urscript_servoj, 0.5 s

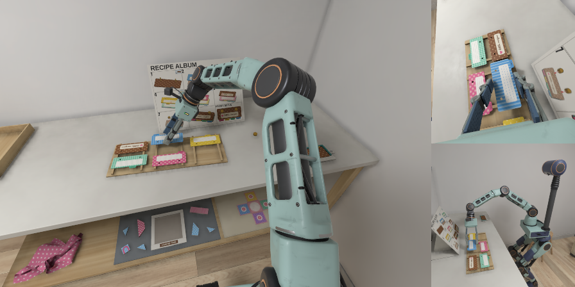R joints 11 53 37 69 7 58 -84, 630 261 68, -4 57 -82, 100 6 0, 55. Torso joints 237. Base. Camera 3 127 579, 73 -7 -68, -10 -99 0
servoj([0.1868, 0.9318, 0.6520, 1.2058, 0.1142, 1.0167, -1.4718])
rq_move(154)
set_torso([0.237])
set_base([0.000, 0.000, 0.0000])

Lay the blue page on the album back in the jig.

servoj([0.2006, 0.9242, 0.6555, 1.2112, 0.1168, 1.0250, -1.4791])
rq_move(164)
